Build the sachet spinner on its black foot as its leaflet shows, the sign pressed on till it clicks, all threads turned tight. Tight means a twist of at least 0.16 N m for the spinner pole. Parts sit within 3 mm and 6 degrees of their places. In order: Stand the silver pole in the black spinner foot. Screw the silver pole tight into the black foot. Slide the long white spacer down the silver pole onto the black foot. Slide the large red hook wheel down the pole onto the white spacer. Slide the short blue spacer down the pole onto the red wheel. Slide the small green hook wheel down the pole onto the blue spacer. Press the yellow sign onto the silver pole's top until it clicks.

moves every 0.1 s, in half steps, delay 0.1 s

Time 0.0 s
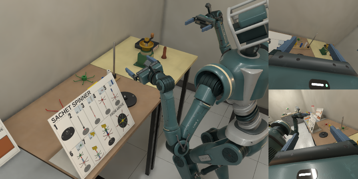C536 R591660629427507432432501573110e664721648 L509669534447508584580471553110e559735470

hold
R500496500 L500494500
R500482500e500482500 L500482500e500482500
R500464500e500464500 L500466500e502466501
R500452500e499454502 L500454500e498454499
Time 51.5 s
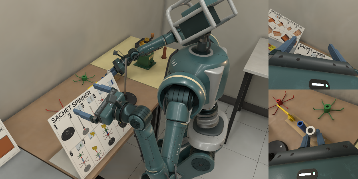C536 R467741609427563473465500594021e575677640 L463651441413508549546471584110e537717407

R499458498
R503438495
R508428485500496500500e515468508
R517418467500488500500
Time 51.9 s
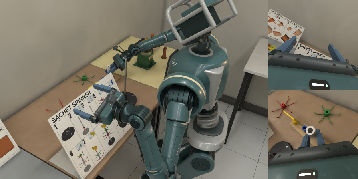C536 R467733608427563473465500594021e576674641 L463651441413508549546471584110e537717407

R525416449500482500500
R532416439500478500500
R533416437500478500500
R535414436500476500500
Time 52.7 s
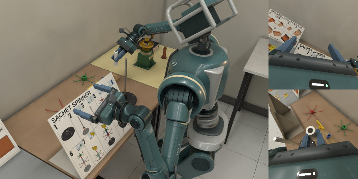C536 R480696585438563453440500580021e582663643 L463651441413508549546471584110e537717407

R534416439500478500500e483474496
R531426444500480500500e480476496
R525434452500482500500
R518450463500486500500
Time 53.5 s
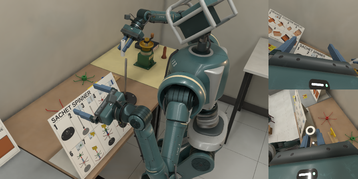C536 R490670566450563440423500564021e576654642 L463651441413508549546471584110e537717407

hold
R502502499
R514510501
R524518503
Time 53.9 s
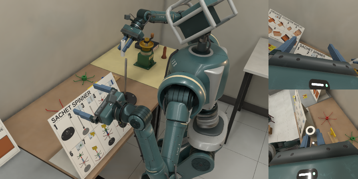C536 R490670566450563440423500564021e576654642 L463651441413508549546471584110e537717407

R521522503
R514522501
R506522500
R500526500
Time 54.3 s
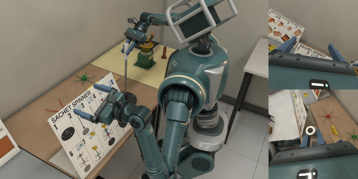C536 R494675566450563440423500564021e581656643 L463651441413508549546471584110e537717407

R500536500
R498546501
R498566501
R498584501
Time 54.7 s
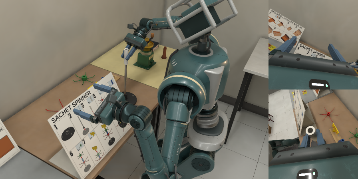C536 R494684566450563440423500564021e582659643 L463651441413508549546471584110e537717407

R498594501e504524499
R497598503e503520500
R497600503
R497598503
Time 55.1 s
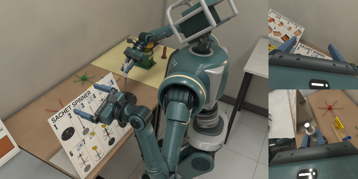C536 R494705566450563440423500564021e583664643 L463651441413508549546471584110e537717407

R497594503
R497588503
R497572503
R497554503
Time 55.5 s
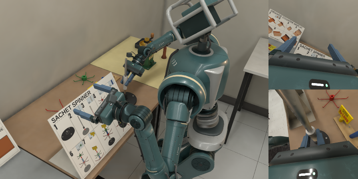C536 R495724566450563440423500564021e581671642 L463651441413508549546471584110e537717407

R497536503
R495522504
R497510503
hold
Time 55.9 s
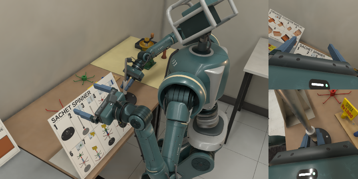C536 R495730566450562440423500564021e580674642 L463651441413508549546471584110e537717407

hold
R497506503
R497502503503500500520
hold
hold
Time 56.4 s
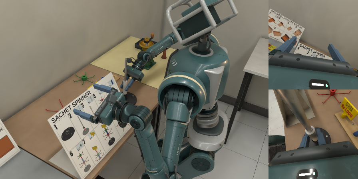C536 R494731567450563440423500564030e580674642 L463651441413508549546471584110e537717407

R502496499
R503494500
R509488511
R515478521
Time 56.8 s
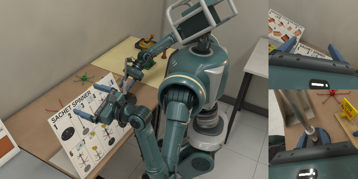C536 R495730567450563440423499564041e580674642 L463651441413508549546471584110e537717407

R523466533
R524460543500500500514
R497466552500504500500
R463478558499506498500
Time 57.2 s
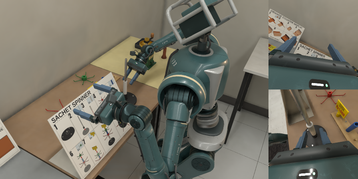C536 R499723575450563441423499564047e589670643 L463651441413508549546471584110e537717407

R436494555499508498500
R424506547498510501500e453504498
R426508540500510503500e452504496
R439506534501508502500e461512494
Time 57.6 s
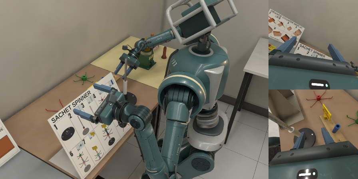C536 R485722586446562444428500569055e585670643 L463651441413508549545471584110e537717407

R457506524500506500500e472510495
R472504516500504500500
R487500509
R497500503500502500500
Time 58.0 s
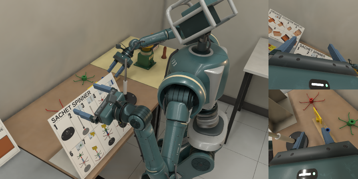C536 R477723591444562446430500572055e578672642 L463651441413508549546471584110e537717407

hold
hold
B500500501
B500500509
B500502523
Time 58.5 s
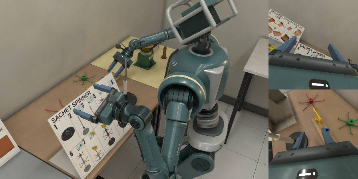C536 R476723591443562446431500572055e578672642 L463651441413508549545471584110e537717407

B500503539
B501504552
B501505562
B501505567
